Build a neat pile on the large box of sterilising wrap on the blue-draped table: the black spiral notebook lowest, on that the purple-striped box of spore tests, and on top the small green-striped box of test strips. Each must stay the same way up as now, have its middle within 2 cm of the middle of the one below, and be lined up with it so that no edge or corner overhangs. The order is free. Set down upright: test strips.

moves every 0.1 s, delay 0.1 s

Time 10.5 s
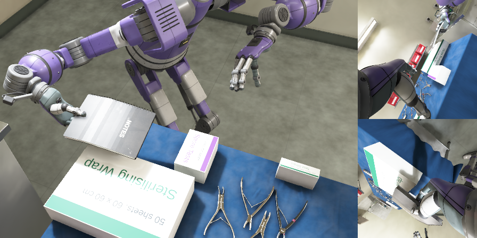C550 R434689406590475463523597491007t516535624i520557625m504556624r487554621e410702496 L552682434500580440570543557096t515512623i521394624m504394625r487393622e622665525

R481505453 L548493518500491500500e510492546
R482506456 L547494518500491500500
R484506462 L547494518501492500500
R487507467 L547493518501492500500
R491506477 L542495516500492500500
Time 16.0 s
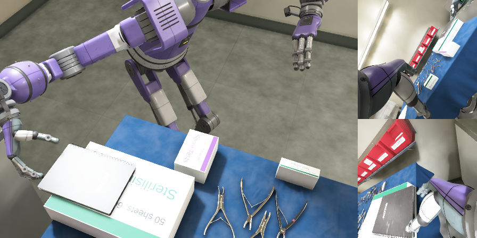C550 R411701382590540481463543418085t515497624i521597626m504597625r487597622e407697476 L593677449514580442554543572096t515512623i521394624m504394625r487393622e626662562

R501499500486494510500
R502499500486494510500e503507505
R502499500486494510500
R502499500486494511500
R502499500486494510500
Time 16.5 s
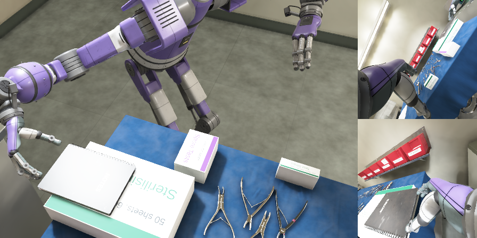C550 R412701382583551479466516407085t515497624i521596626m504597625r487597622e409702478 L593677449514580442554543572096t515512623i521394624m504394625r487393622e626662562

R502499500486494510500
R501499500488495509500
R501500500490496508500
R501500500492497506500
R501500500494497504500
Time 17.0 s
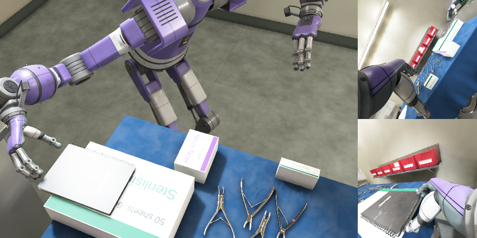C550 R413701382575561473476486404085t515497624i521596626m504597625r487597622e412707479 L593677449514580442554543572096t515512623i521394624m504394625r487393622e626662562

R500500500497498502500
R500500500
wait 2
R501500500
R505500499
R509500498500499501500
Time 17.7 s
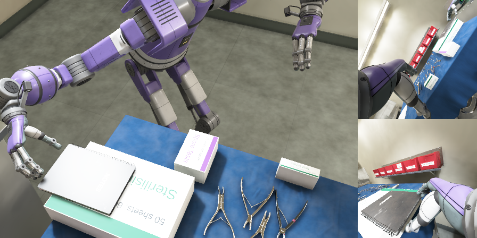C550 R413701382574562472479482404085t515497624i521597626m504597625r487597622e413708478 L593677449514580442554543572096t515512623i521394624m504394625r487393622e626662562

R514499496
R519499493
R522500491
R523500490
R524500489
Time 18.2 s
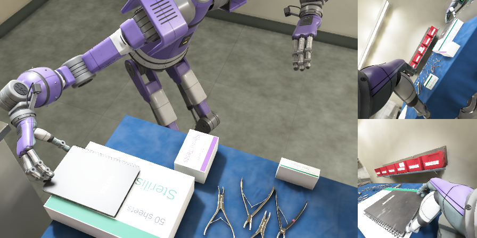C550 R420701380573562473480482404085t514496624i521597626m504597625r487597622e414709478 L593677449514580442554543572096t515512623i521394624m504394625r487393622e626662562

R524500489
R523500489499501500500
R522500489t501500500
R519500491
R516500492t501501500
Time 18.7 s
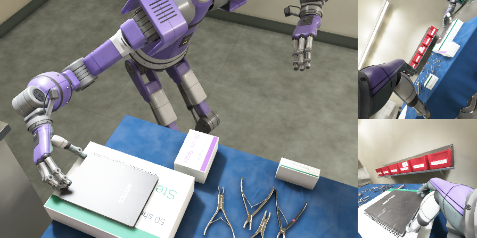C550 R433701373573562472479481404085t515496624i521597626m504597625r487597622e415710475 L593677449514580442554543572096t515512623i521394624m504394625r487393622e626662562

R511500495
R507500497
hold
hold
hold
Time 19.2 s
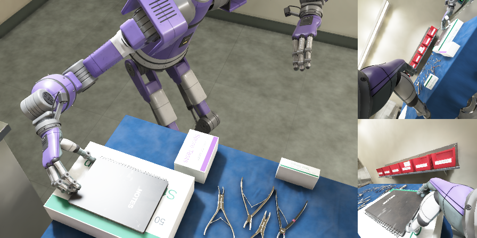C550 R439701371573562472479481404085t515497624i521597626m504597625r487597622e416711474 L593677449514580442554543572096t515512623i521394624m504394625r487393622e626662562

R500493500
R501486501500499501500t500497500i500503500m500502500r500503500
R505484503499497504500t500496500i500504500m500503500
R511486505497496507500r500503500
R518490507496493510500
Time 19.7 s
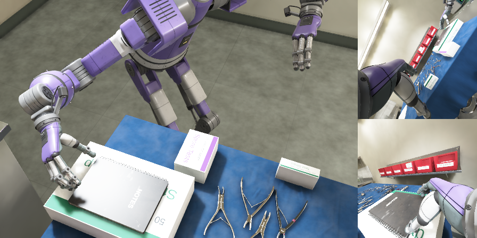C550 R440696372571565473482479404091t515494624i521600626m504599625r487600622e414708473 L593677449514580442554543572096t515512623i521394624m504394625r487393622e626662562

R524494508495491512500
R527497508494490514500
R528498508494489515500
R529499508494489514500
R529500509494489514500
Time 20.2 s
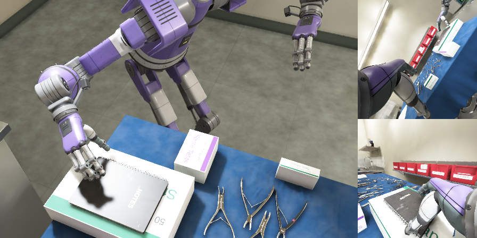C550 R453694376558578477506468405092t515493624i521601626m504600625r487601622e413706471 L593677449514580442554543572096t515512623i521394624m504394625r487393622e626662562

R530499509494489515500
R529499509494489515500
R529499509494489514500
R530500510494489515500
R530500509494489515500
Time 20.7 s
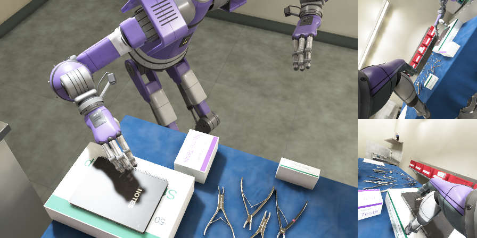C550 R469694381539589477534463414092t515493624i521601626m504600625r487601622e411701468 L593677449514580442554543572096t515512623i521394624m504394625r487393622e626662562

R529499509494489515500
R529500510494489514500e497481485
R529500510494489514500e498481483
R530500510494489514500
R529500509494489514500
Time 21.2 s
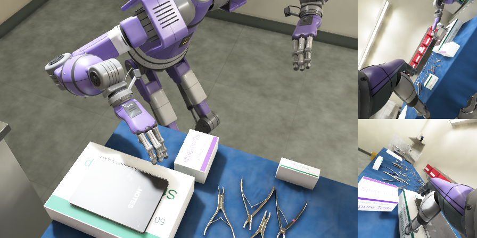C550 R484694386518594472561467428092t515493624i521601626m504600625r487601622e410693459 L593677449514580442554543572096t515512623i521394624m504394625r487393622e626662562

R529501509494489515500
R530502510494489515500
R529503510494490514500
R529503510494490514500
R529503510494489515500
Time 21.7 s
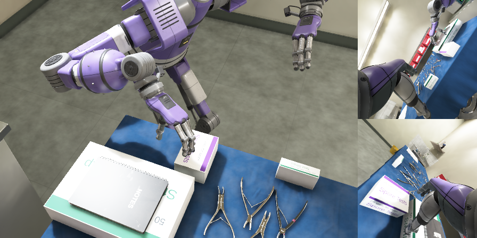C550 R499695391498593463581480445092t515493624i521601626m504600625r487601622e413681445 L593677449514580442554543572096t515512623i521394624m504394625r487393622e626662562

R529503510494489515500
R525502509495491513500
R522502508496492511500
R516502506497494507500
R510501503498496504500
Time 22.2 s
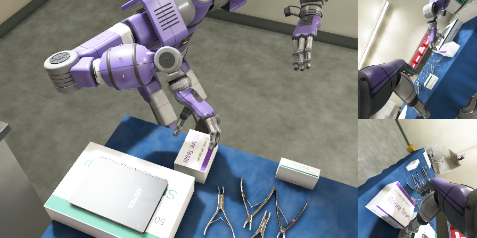C550 R511696395483587453592496460092t515493624i521601626m504600625r487601622e423667430 L593677449514580442554543572096t515512623i521394624m504394625r487393622e626662562

R504500501499498502500
hold
R500500500
hold
R500501500t500497500i500502500m500503500r500503500
R500505500t500495499i500505499m500506500r500506500
R499509499t500495499
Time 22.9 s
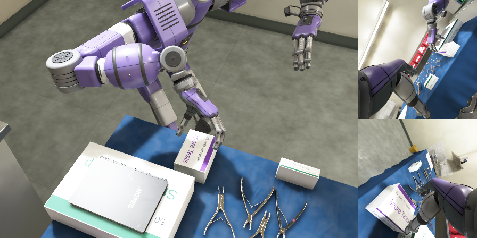C550 R514697395482585451593499464095t515491624i521602625m504602626r487602622e426665427 L593677449514580442554543572096t515512623i521394624m504394625r487393622e626662562

R498514499
R498517498500499501500
R498520498
R498520497
R499518497
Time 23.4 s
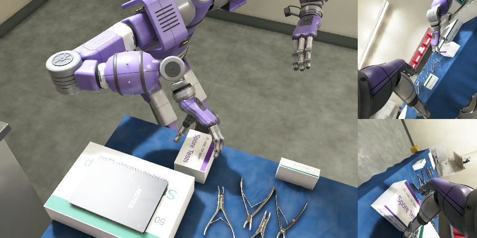C550 R513705394481585451593500464096t515488623i521604625m504606625r487607622e425667428 L593677449514580442554543572096t515512623i521394624m504394625r487393622e626662562

R499515497t500507502i500497501m500498500r500497500
R499511498t500510502i500495501m500495500r500495500
R499506499t500509501i500499500
R500504500t500501500i500501500m500495500r500496500
Rt500499500m500495500r500496500
